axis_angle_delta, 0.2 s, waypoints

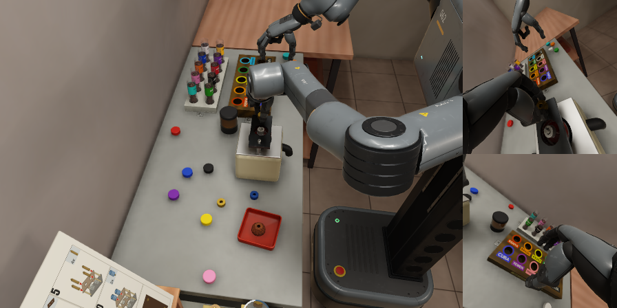R 490 -261 996, 1 0 -100, 100 -1 1, 73, tips 17 2 123, 28 91 125, 6 91 125, -13 40 67. L 511 1 975, 0 2 -100, -22 98 2, 16, tips 16 -29 124, 25 -62 125, 6 -60 124, -13 -41 58. Base. Camera 472 717 1642, 12 -64 -76, -99 -16 -2

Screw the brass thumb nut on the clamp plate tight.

right position: 0.0 0.0 0.0; gripper: 7.3; thumb: 0.0 0.0 0.0; index: 0.0 0.1 0.0; middle: 0.0 0.1 0.0; ring: 0.0 0.0 0.0
left position: -0.2 0.0 -0.1; rotation: 0.01 0.02 -1.00 19.0; gripper: 0.1; thumb: 0.2 -1.9 -0.6; index: -0.1 1.0 -0.3; middle: 0.0 0.8 -0.4; ring: 0.0 0.0 0.0
base: 0.0 0.0 0.0
